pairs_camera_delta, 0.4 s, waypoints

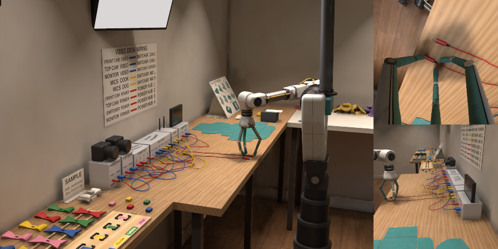R 323 152 2472, 3 98 21, -92 -6 39, 41, tips 0 -40 200, 17 10 200, -17 10 199. Base. Camera 717, 0 -98 -22

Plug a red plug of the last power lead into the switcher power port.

position x=+2 y=+6 z=+1 rotation rx=+0.1 ry=+0.0 rz=+0.1 grip=-1 index index_x=+0 index_y=+0 index_z=+0 middle middle_x=+0 middle_y=+0 middle_z=+0 | base forward=+0 left=+0 turn_left=+0.0
